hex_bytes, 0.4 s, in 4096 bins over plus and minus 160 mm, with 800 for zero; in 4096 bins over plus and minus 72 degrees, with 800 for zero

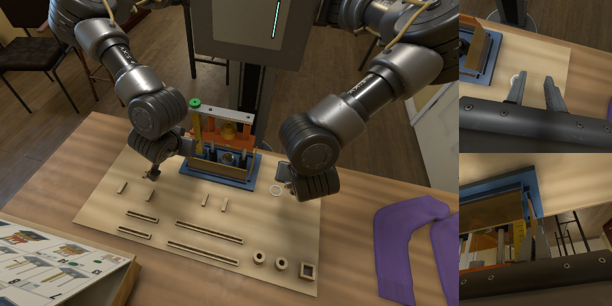R -113 534 434, 17 78 60, -96 0 27, 3. L 188 527 330, 16 82 55, 96 -1 -26, 31. Base. Camera 1442, 2 80 61, 100 -2 0

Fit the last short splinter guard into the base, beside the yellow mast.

84F7F985D7F081B7F9FFC800800800800800800B7F800800800
